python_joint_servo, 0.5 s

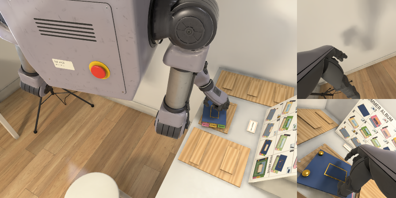R joints -7 -6 89 -43 -88 100, 337 -337 812, 0 0 -100, -11 -99 0, 44, tips 15 8 119, 24 90 125, 5 43 75, -11 40 66, -27 37 60. L joints 0 21 100 19 -62 4, 487 386 893, 0 0 -100, -100 0 0, 96, tips 15 12 123, 26 -105 124, 5 -106 125, -16 -106 122, -40 -102 103. Torso joints 644. Base. Camera -405 -270 1619, 65 23 -73, 29 -96 -5
right.servo_j([-0.126, -0.109, 1.559, -0.750, -1.529, 1.748])
right.gripper.move(0.044)
right.move_thumb(0.015, 0.008, 0.119)
right.move_index(0.024, 0.090, 0.125)
right.move_middle(0.005, 0.043, 0.075)
right.move_ring(-0.011, 0.040, 0.066)
right.move_little(-0.027, 0.037, 0.060)
left.servo_j([-0.004, 0.368, 1.741, 0.331, -1.080, 0.070])
left.gripper.move(0.096)
left.move_thumb(0.015, 0.012, 0.123)
left.move_index(0.026, -0.105, 0.124)
left.move_middle(0.005, -0.106, 0.125)
left.move_ring(-0.016, -0.106, 0.122)
left.move_little(-0.040, -0.102, 0.103)
torso.move(0.644)
base.move(0.000, 0.000, 0.000)

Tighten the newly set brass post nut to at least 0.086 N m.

right.servo_j([-0.116, -0.105, 1.522, -0.746, -1.511, 1.766])
right.gripper.move(0.026)
right.move_thumb(0.015, 0.021, 0.108)
right.move_index(0.023, 0.075, 0.114)
right.move_middle(0.005, 0.043, 0.074)
right.move_ring(-0.012, 0.040, 0.065)
right.move_little(-0.027, 0.037, 0.059)
